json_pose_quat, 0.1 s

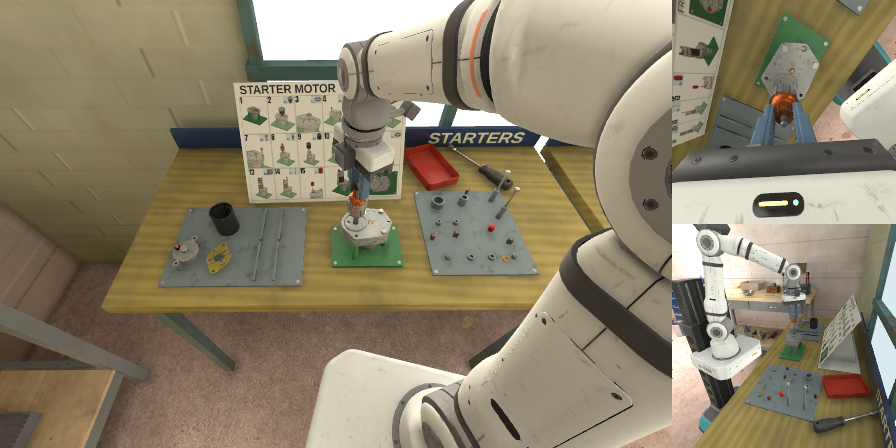R 401 218 195, 0 0 -100, -70 -72 0, 21. Camera -3 167 605, 60 14 -79, 23 -97 0
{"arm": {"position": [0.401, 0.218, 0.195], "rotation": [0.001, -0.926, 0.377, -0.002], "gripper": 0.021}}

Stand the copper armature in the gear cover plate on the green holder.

{"arm": {"position": [0.402, 0.218, 0.183], "gripper": 0.000}}
